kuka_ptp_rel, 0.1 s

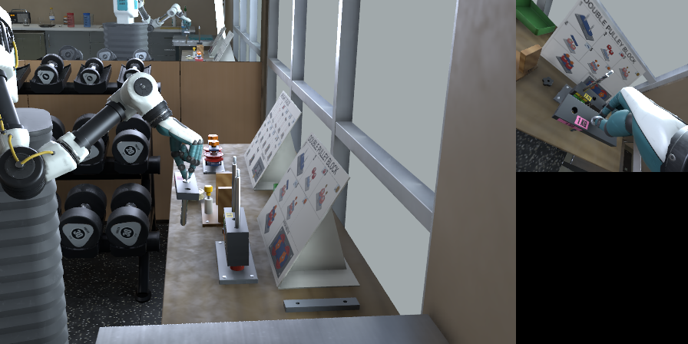R joints 5 37 124 16 -94 27, 428 -399 227, -4 -14 -99, 96 -28 0, 0, tips 16 44 124, 17 50 124, 6 45 63, -10 43 56, -22 42 51. Torso joints 447. Base. Camera 79 -1732 661, 35 89 -30, 93 -36 2

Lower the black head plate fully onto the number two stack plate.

PTP_REL {A1 0.63, A2 3.31, A3 -0.57, A4 3.00, A5 0.23, A6 0.94}
GRIP(0.1)
